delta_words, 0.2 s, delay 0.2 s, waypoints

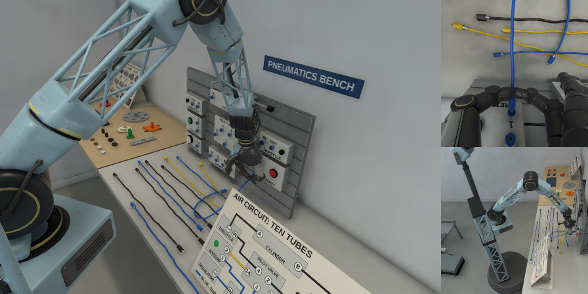R 146 624 882, 17 98 14, -63 0 78, 0, tips 0 -15 158, 30 95 177, 0 6 161, -30 95 176. Base. Camera 769, 3 49 87, 100 -5 0

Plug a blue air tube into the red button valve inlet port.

R left 1 up 1 near 1 tipaway 0t500517488i500501500m500473479r500500500 B501500500
